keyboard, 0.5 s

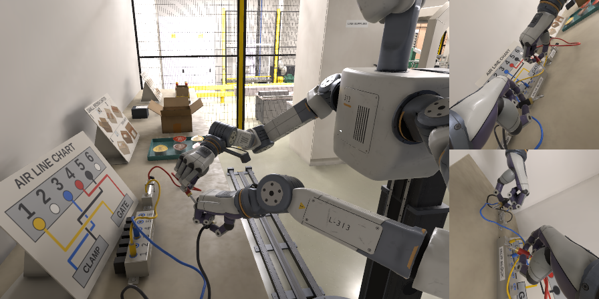R -116 381 681, -54 79 -28, -16 -43 -89, 2, tips 19 34 106, 19 57 108, 6 45 63, -10 43 56, -22 42 51. L -47 396 539, -39 91 12, 76 39 -52, 2, tips 19 -34 106, 18 -57 109, 6 -45 62, -10 -43 56, -22 -42 51. Base. Camera 525, 0 35 94, 100 1 0

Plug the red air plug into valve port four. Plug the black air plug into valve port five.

R> a64 r4 s19 i9 q17 j21 x2 thumb 1 0 -1 index 1 -1 -1 L> a19 r11 s19 k11 e9 j12 x2
